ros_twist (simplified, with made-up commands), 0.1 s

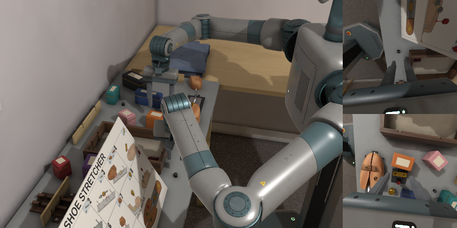R 568 -251 69, 0 1 -100, 97 -26 0, 73. L 522 89 93, -4 -34 -94, 99 -11 0, 29. Base. Camera 587 1065 905, -4 -83 -55, -100 4 2

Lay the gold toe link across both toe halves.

right_twist: {linear: {x: -0.002, y: 0.008, z: -0.081}, angular: {x: 0.00, y: 0.00, z: 0.00}}
right_gripper: {position: 0.073}
left_twist: {linear: {x: 0.000, y: 0.000, z: 0.000}, angular: {x: 0.00, y: 0.00, z: 0.00}}
left_gripper: {position: 0.029}
cmd_vel: {linear: {x: 0.000, y: 0.000}, angular: {z: 0.00}}
